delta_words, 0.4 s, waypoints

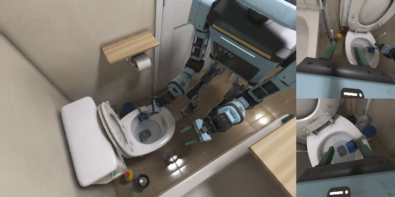R -18 975 458, -65 76 -9, -12 1 99, 75. L 193 805 213, -75 64 -19, -25 0 97, 60. Base. Camera 1505, -1 87 50, 100 1 0

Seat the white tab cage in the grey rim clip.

R right 1 down 33 away 6 tipaway 1 ccw 5 tipright 1 close 40 L right 0 B500500500
